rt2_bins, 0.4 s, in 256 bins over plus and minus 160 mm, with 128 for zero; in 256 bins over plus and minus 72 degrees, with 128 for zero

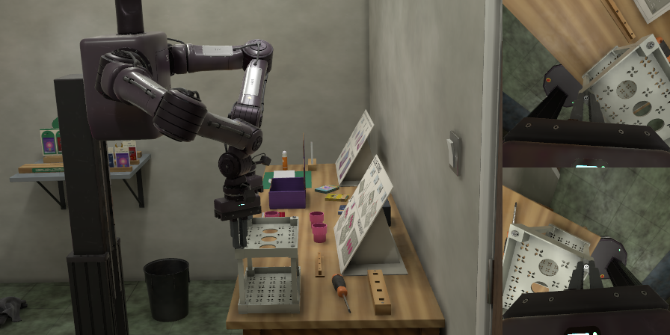R 339 -193 194, 0 0 -100, -84 -54 0, 10. L 336 43 193, 0 0 -100, 68 -73 0, 9. Base. Camera 537 -1834 787, -9 97 -23, 100 8 -5

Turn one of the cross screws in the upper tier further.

0 128 128 129 128 128 128 207 128 128 129 128 128 128 206 128 128 128
